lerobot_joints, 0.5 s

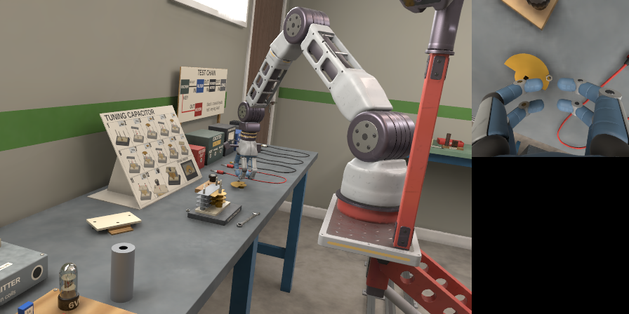R joints 39 46 101 0 33 17, 693 -360 26, 1 0 -100, 56 -83 1, 20, tips 18 -18 131, 18 18 131, -18 18 130, -18 -18 130. Torso joints 482. Base. Camera 281 1070 442, 29 -93 -22, -94 -32 9
{"j1.pos": 38.9, "j2.pos": 45.7, "j3.pos": 100.9, "j4.pos": 0.4, "j5.pos": 32.8, "j6.pos": 16.6, "grip.pos": 16, "thumb_x.pos": 18.5, "thumb_y.pos": -17.7, "thumb_z.pos": 130.8, "index_x.pos": 18.4, "index_y.pos": 18.0, "index_z.pos": 130.5, "middle_x.pos": -18.4, "middle_y.pos": 17.6, "middle_z.pos": 130.4, "ring_x.pos": -18.4, "ring_y.pos": -18.1, "ring_z.pos": 130.5, "t1.pos": 481.6, "forward.pos": 0.0, "left.pos": 0.0, "turn_left.pos": 0.0}

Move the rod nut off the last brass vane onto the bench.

{"j1.pos": 38.7, "j2.pos": 47.0, "j3.pos": 101.2, "j4.pos": 0.5, "j5.pos": 31.3, "j6.pos": 17.6, "grip.pos": 16, "thumb_x.pos": 18.5, "thumb_y.pos": -16.7, "thumb_z.pos": 130.8, "index_x.pos": 18.4, "index_y.pos": 17.1, "index_z.pos": 130.6, "middle_x.pos": -18.4, "middle_y.pos": 17.3, "middle_z.pos": 130.4, "ring_x.pos": -18.4, "ring_y.pos": -17.1, "ring_z.pos": 130.4, "t1.pos": 481.6, "forward.pos": 0.0, "left.pos": -0.1, "turn_left.pos": 0.0}
